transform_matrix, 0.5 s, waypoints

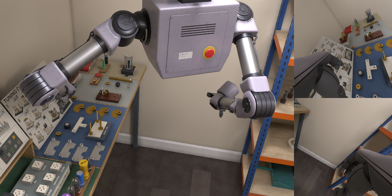R 138 -311 180, 3 -3 -100, 80 -60 4, 37, tips 15 21 124, 23 73 126, 5 73 125, -11 40 67, -27 38 60. L 329 449 234, 0 0 -100, -100 0 0, 96, tips 15 12 123, 26 -105 124, 5 -106 125, -16 -106 122, -40 -102 103. Base. Camera -1025 505 1158, 78 -28 -56, -31 -95 4
right matrix: 0.604 0.797 0.029 0.138 0.797 -0.603 -0.027 -0.311 -0.004 0.039 -0.999 0.180; gripper: 0.037; thumb: 0.015 0.021 0.124; index: 0.023 0.073 0.126; middle: 0.005 0.073 0.125; ring: -0.011 0.040 0.067; little: -0.027 0.038 0.060
left matrix: 0.000 -1.000 0.002 0.329 -1.000 0.000 -0.002 0.449 0.002 -0.002 -1.000 0.234; gripper: 0.096; thumb: 0.015 0.012 0.123; index: 0.026 -0.105 0.124; middle: 0.005 -0.106 0.125; ring: -0.016 -0.106 0.122; little: -0.040 -0.102 0.103
base: 0.000 0.000 0.000

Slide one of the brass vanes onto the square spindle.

right matrix: 0.604 0.797 0.030 0.138 0.797 -0.603 -0.026 -0.310 -0.003 0.040 -0.999 0.180; gripper: 0.038; thumb: 0.015 0.020 0.124; ring: -0.011 0.040 0.066; little: -0.027 0.037 0.060
left matrix: 0.000 -1.000 0.000 0.328 -1.000 0.000 0.000 0.449 0.000 0.000 -1.000 0.234
base: 0.034 -0.031 0.062
